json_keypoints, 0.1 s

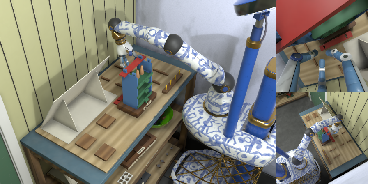R 554 113 190, -28 -8 -96, 82 49 -28, 24, tips 0 -20 147, 17 10 147, -17 10 147. Base. Camera -275 1302 1290, 41 -63 -67, -84 -55 0
{"arm": {"points": [587.3, 122.2, 304.6, 535.4, 101.8, 196.2, 571.7, 123.3, 183.7], "thumb": [0.0, -20.4, 147.0], "index": [17.4, 10.2, 146.8], "middle": [-16.8, 9.9, 146.8]}, "base": [0.0, 0.0, 0.000]}

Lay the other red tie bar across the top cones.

{"arm": {"points": [603.0, 102.8, 251.8, 541.3, 96.4, 146.8, 581.1, 107.9, 131.9], "thumb": [0.0, -20.6, 147.1], "index": [16.6, 9.7, 146.1], "middle": [-16.9, 9.9, 146.9]}}
